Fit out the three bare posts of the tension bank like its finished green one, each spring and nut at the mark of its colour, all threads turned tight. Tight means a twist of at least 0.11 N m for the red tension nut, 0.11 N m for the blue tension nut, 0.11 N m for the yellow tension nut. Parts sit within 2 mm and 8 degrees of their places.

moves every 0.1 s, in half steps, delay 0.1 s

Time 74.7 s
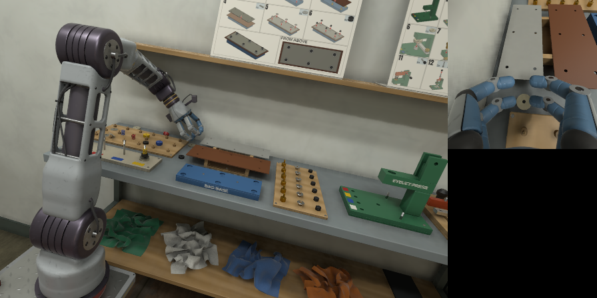C521 R487586494570571492489500401020t518482630i518518630m482518631r482482630e427516410

R497516497
R497520497
R499522497
R500522500
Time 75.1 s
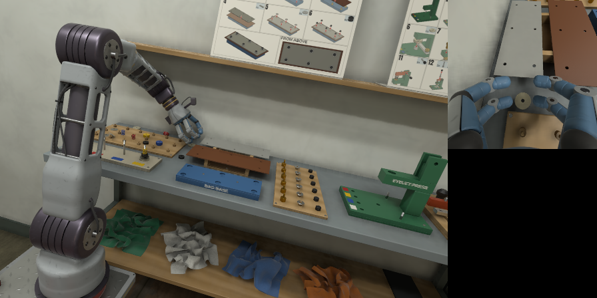C521 R487589493570571492489500401033t518475630i518525630m482525631r482475630e427516410

R500516500
R500510500
R500504500
hold
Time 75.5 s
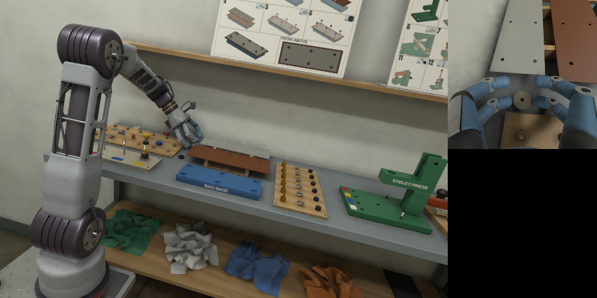C521 R487593493570571492489500401034t518475630i518525630m482525631r482475630e427516411

hold
R500500500t500503500i500499500m500498500r500502500
R500502500t500506500i500495500m500495500r500505500
hold
Rm500495500r500505500
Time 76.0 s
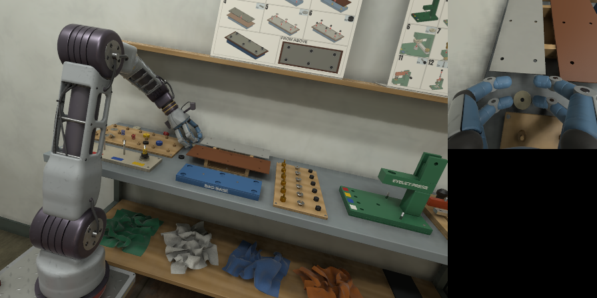C521 R487593493570571492489500401026t518479630i518522630m482522631r482478630e427517411

Ri500496500m500496500r500504500
Rt500501500m500499500r500500501
Rt500499500i500500501r500501499
R500498500i500498499m500496498r500504498
